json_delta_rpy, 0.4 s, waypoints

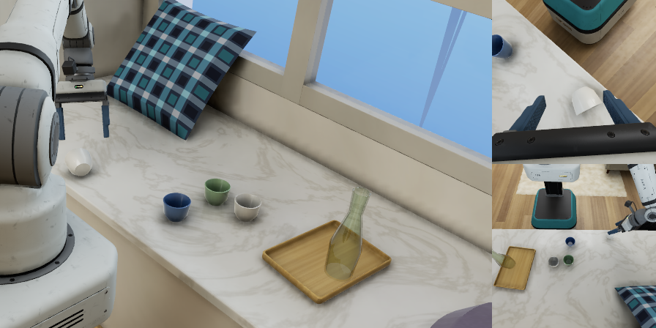R 484 423 554, -20 -43 -88, -74 66 -15, 89. Camera -260 -594 1222, 70 52 -49, 65 -74 15

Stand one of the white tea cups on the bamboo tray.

{"arm": {"position": {"x": -1.0, "y": 17.8, "z": -13.3}, "rotation": {"roll": 0.1, "pitch": 8.7, "yaw": 17.1}}}
